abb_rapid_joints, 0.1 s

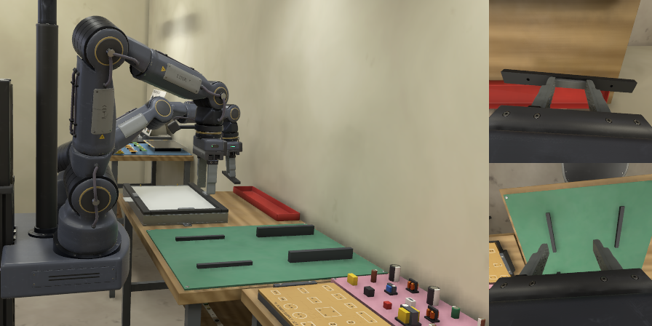R joints -4 1 11 115 -20 71 23, 338 -201 186, 0 0 -100, 1 100 0, 72. L joints 23 58 8 25 -24 85 -27, 642 474 95, 9 -1 -100, 11 99 0, 49. Torso joints 445. Base. Camera -71 -1522 465, 35 92 -15, 94 -35 6
T_ROB_R: MoveAbsJ [-4.4,0.5,11.0,114.5,-20.5,71.5,23.5], vmax, fine, tool0;
T_ROB_R: g_MoveTo 72.4;
T_ROB_L: MoveAbsJ [22.8,58.5,8.4,25.0,-23.7,84.9,-26.6], vmax, fine, tool0;
T_ROB_L: g_MoveTo 48.7;
Set_torso [444.9];
Set_base [0.0,0.0,0.0];

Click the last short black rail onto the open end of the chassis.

T_ROB_R: MoveAbsJ [-4.4,0.6,10.9,114.6,-20.5,71.3,23.5], vmax, fine, tool0;
T_ROB_L: MoveAbsJ [25.9,52.9,12.3,33.1,-25.9,83.7,-34.5], vmax, fine, tool0;
T_ROB_L: g_MoveTo 39.0;
Set_torso [445.7];
